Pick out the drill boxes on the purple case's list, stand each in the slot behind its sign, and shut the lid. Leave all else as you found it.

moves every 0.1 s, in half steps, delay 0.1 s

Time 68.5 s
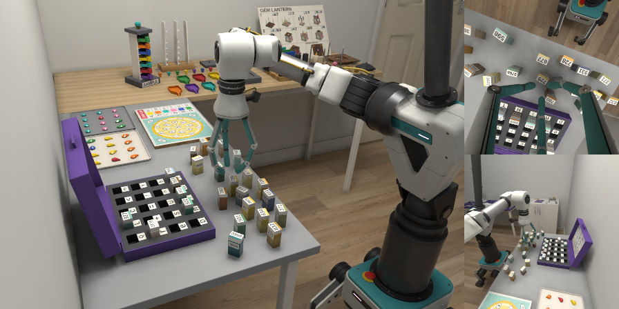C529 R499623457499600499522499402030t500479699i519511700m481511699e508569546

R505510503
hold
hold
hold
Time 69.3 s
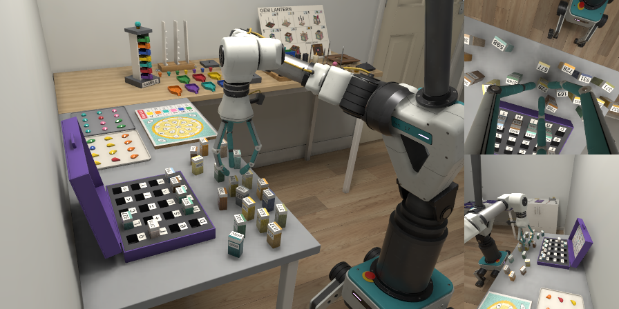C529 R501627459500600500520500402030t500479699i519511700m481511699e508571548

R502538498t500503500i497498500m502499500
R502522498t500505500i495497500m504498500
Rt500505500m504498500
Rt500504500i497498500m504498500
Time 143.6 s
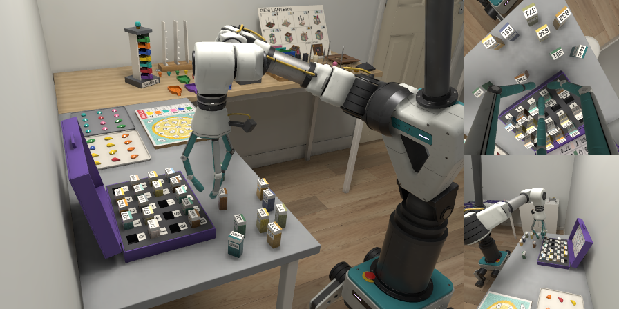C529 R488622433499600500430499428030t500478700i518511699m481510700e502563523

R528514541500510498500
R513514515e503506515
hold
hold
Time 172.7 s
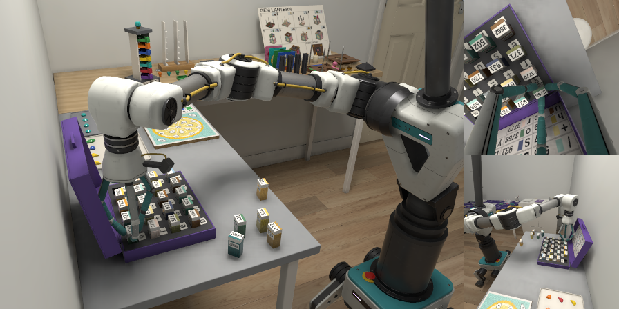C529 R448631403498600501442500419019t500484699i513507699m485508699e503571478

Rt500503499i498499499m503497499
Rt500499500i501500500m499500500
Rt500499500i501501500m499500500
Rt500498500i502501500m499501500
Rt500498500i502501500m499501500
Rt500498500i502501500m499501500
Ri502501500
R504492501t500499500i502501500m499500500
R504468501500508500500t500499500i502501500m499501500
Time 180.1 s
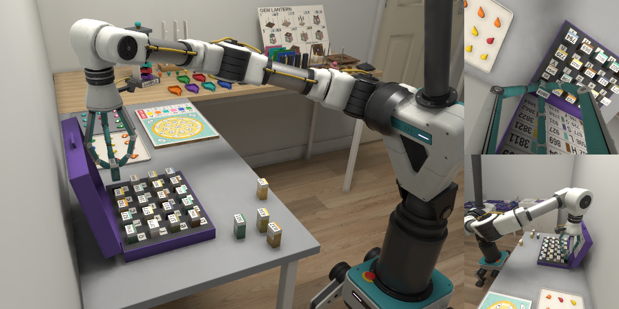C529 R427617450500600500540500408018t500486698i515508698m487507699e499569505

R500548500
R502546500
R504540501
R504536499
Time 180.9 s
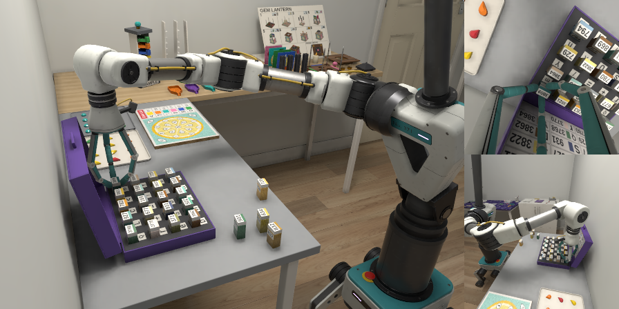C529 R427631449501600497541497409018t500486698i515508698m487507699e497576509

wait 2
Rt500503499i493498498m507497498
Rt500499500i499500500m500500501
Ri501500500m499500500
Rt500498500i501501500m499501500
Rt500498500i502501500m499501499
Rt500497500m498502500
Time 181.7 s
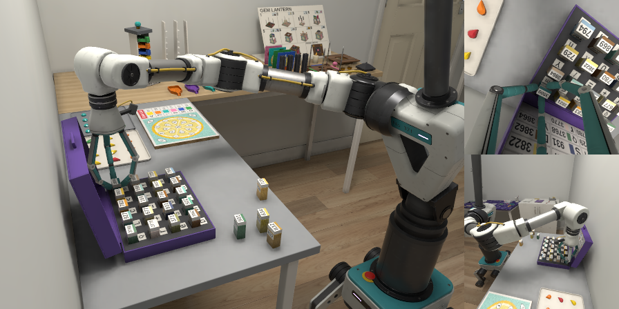C529 R427631449501600497541497409023t500484698i518509699m485508699e497577510

Ri501501500
Rt500498500m497502500
R504488499t500498501
R504470499t500498501e502484482
R504446499498502502500t500493501i505504501m494503501e505474487
R507420497494508509500t500488500i510506500m490506500e507466506
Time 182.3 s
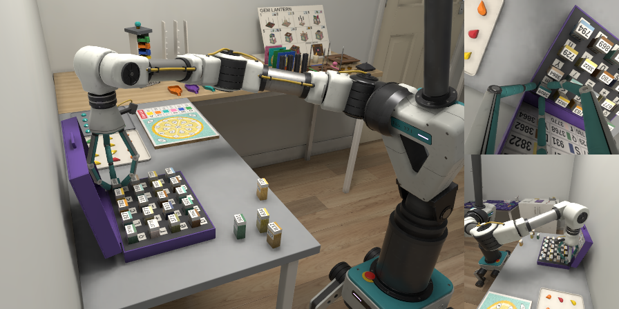C529 R427630449501600497541497409029t500480699i519510699m482511699e497576509

R514406493489516516500t500484500i513508500m486508500e506466530
R520400480483522521500i510506500
R529400467481526525500
R532404455480528527500
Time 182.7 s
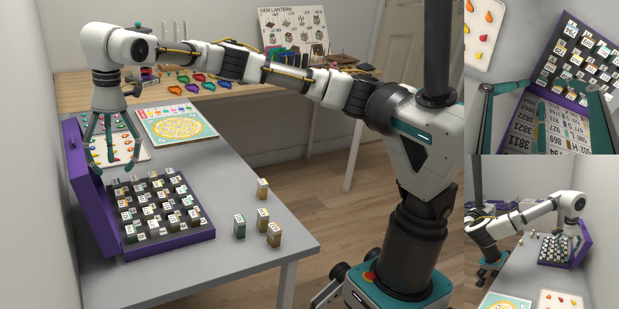C529 R428617448493599492535495406061t500463699i532518699m468519699e499570514

R537406450480530527500t500499500
R538408446478530526500
R538408444478530526500e511472517
R538410444478528528500
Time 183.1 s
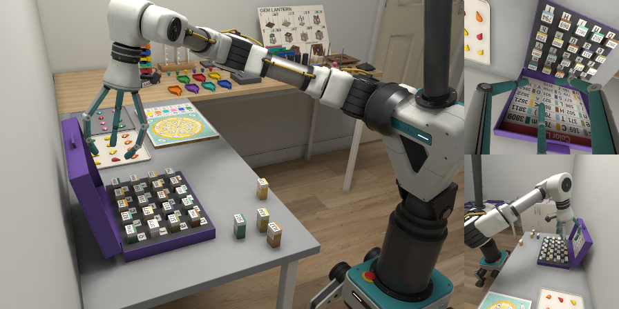C529 R432601439476596483520488403064t500461699i534519699m467519699e500566520

R527414440480528529500
R507426436480528529500
R475452434481528525500
R445484440483524521500
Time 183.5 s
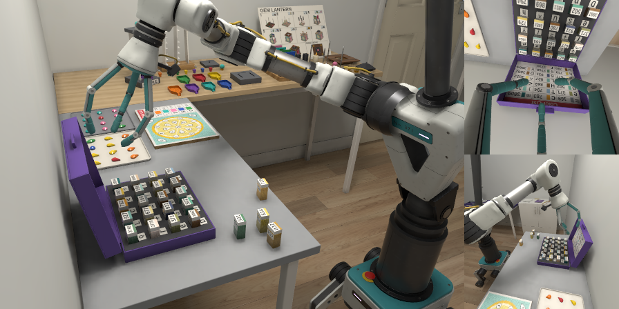C529 R434585428456587478505477403064t500461699i534519699m467519699e502561519

R436514454487516516500
R443538470
R465538483e491522486
R485524493
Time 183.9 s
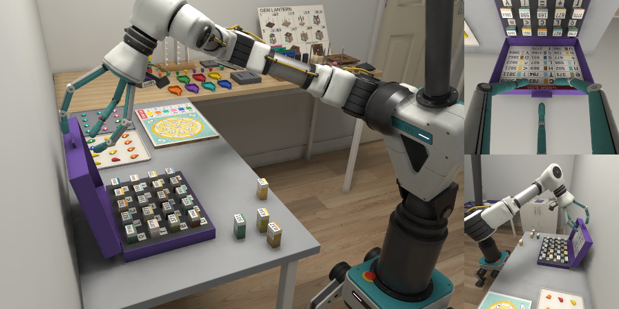C529 R424586421447582477498471404064t500461699i534519699m467519699e501563514

hold
hold
hold
hold
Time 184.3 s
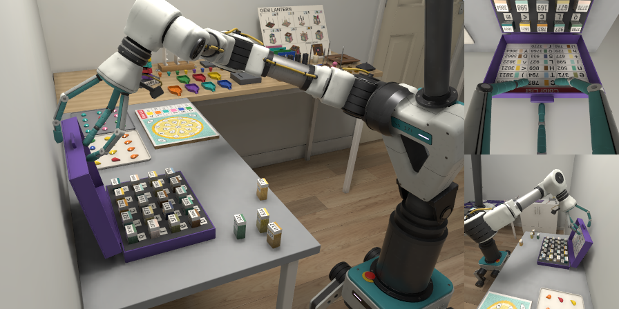C529 R422590420446581476498470404064t500461699i534519699m467519699e500564514

R502512498
R502526498
R502538498
R506536499
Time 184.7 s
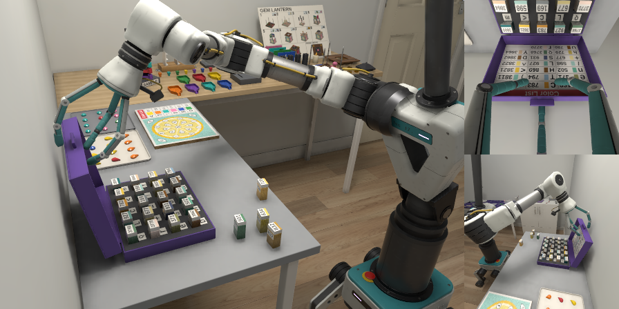C529 R422593420447581476498470405064t500461699i534519699m467519699e500565514

R517520506
R533504511500502500500
R551488521
R570480529t500496500i503502500m499500500e507494544
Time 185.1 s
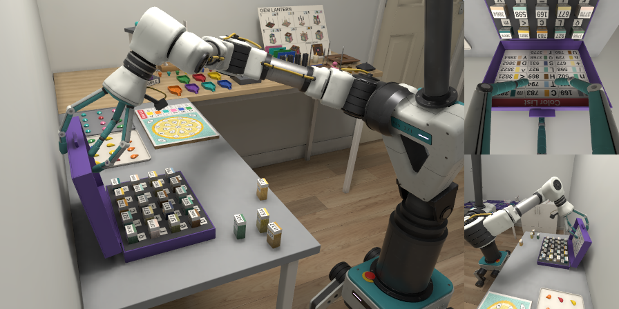C529 R425596421446581476498470405066t500461699i534519699m464521700e500568517

R590480539t500491500i508505500m494503500e512494562
R605486546t500486500i512507500m488507500e516496573
R618498551t500487500i512507500m485509499
R624512554m488507499
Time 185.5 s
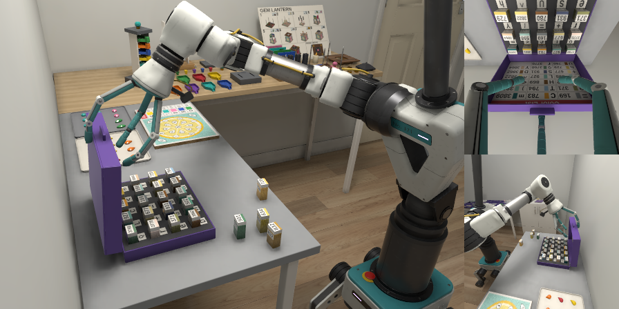C529 R439594427446581476497470405091t500448699i544525700m454527700e501567526

R624532552m493504499
R618550551m498501500e518522569
R603572544m501499500
R585590536m503498500
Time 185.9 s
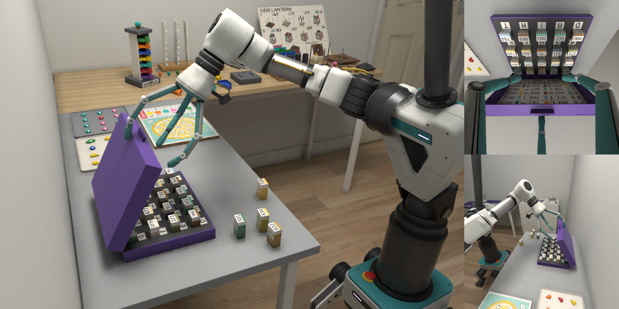C529 R459600436446580476497470405106t500444699i549528699m444533699e504569539

R564604525m505497500
R547606518503500496500m505497501
R534598513m504498501
R523584507e502538519
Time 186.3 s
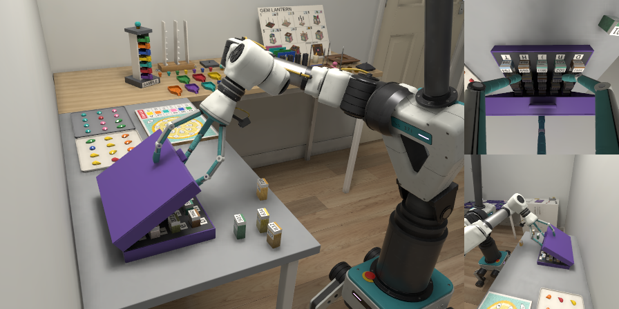C529 R469617441446581477497471404102t500444699i549528699m449529699e506576546

R513568505m501499500e503530515
R510548502500498498500
R523526509
R540504516501500496500
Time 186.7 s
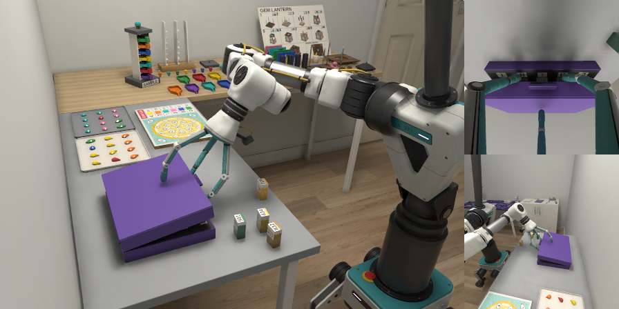C529 R472628442447582477497471404101t500443699i549528699m451528700e506581549

R543480519507500487500
R536462514511500476500
R516446503515500466500
R501440496518500463500
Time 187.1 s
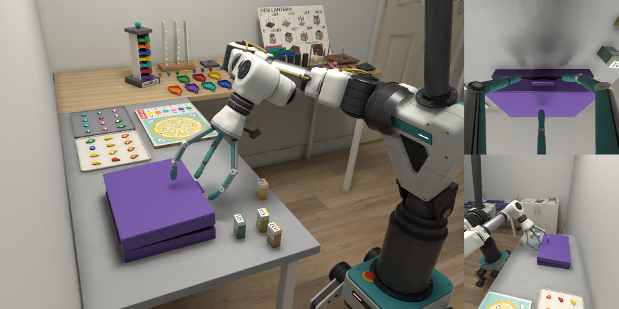C529 R478626445454587480495475403101t500443699i549528699m451528700e507580550

R484438489518500461500e485450444
R469444483518500461500
R454464476519500459500
R444490472516500460500
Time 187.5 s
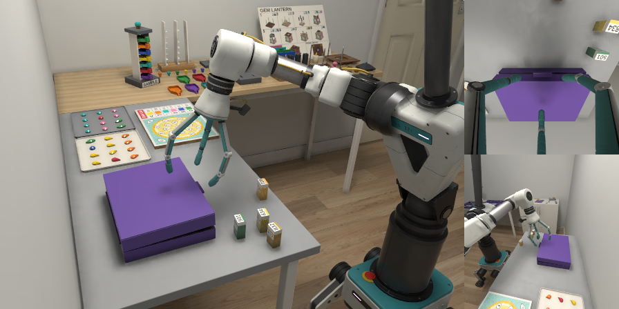C529 R475617443478597491490488401101t500443699i549528699m451528700e504570538

R450518473513500468500
R465538481508500479500
R482540490506500489500
R495534497
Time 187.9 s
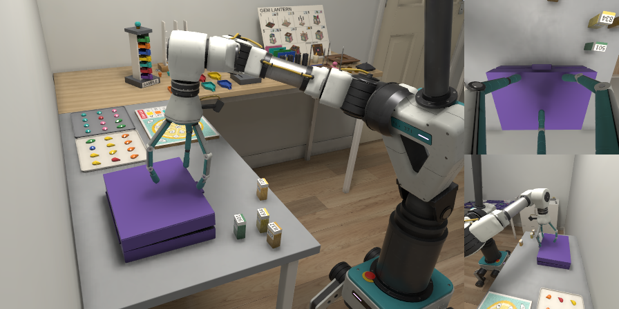C529 R469621440493600496489496401101t500443699i549528699m451528700e501570529

R500526500
R502522500500500502500
hold
hold
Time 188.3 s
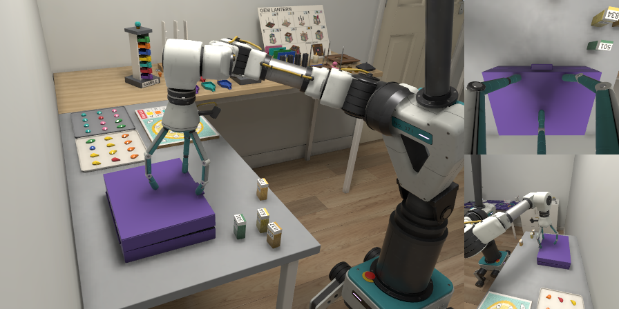C529 R469624440494600497489497401101t500443699i549528699m451528700e500573527

hold
hold
R502478500t500498501i502502501m498501500e504488503
R504448501t500491501i507505501m493504500e505476497
R515414505t500488500i511507501m491505500e509460498
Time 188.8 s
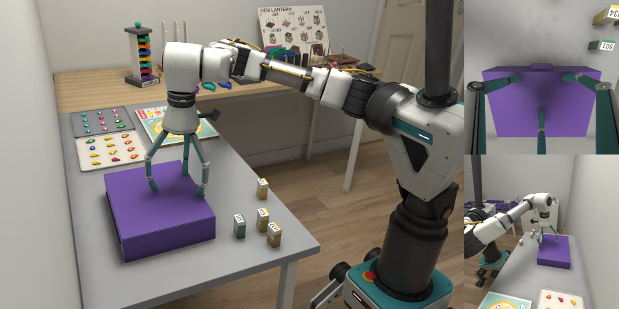C529 R468625440494600497489497401102t500443699i550529699m450528700e500573527

R533392511t500493500i506504500e514450503
R553394521e523436517
R568402528e528434530
R581414535i500499500e535430538
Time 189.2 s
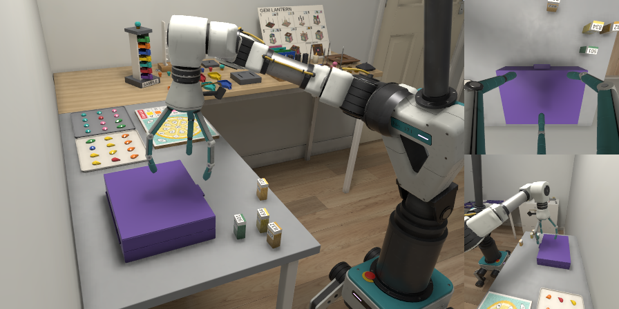C529 R472610442494600497489496401123t500432700i559534700m442533700e503565528

R583424535e536442542
R572436529
R558450524
R534472513
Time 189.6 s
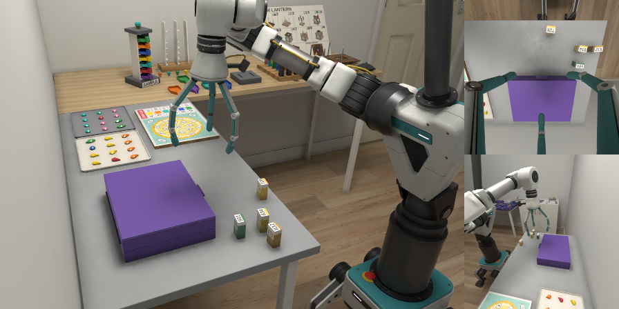C529 R485597447493600497489496401123t500432700i559534700m442533700e509553535

R519484506
hold
hold
hold
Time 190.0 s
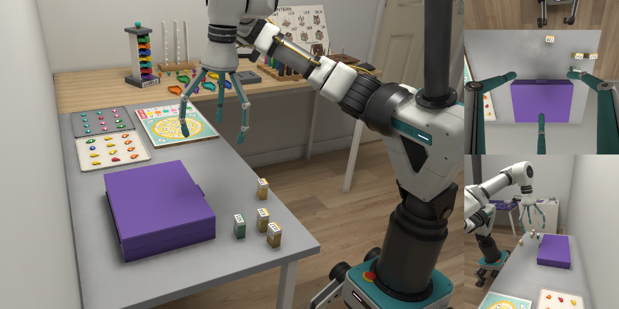C529 R489594449493600497489496401123t500432700i559534700m442533700e510552536

hold
hold
hold
hold
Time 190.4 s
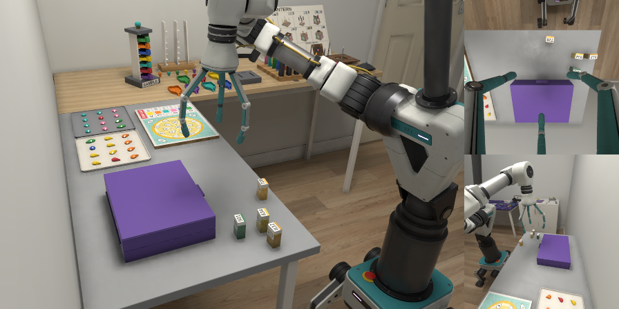C529 R489594449494600497489496401123t500432700i559534700m442533700e510552536

hold
hold
hold
hold
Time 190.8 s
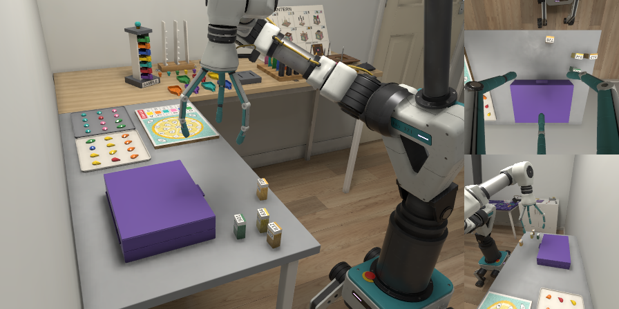C529 R489594449494600497489496401123t500432700i559534700m442533700e510552536

done
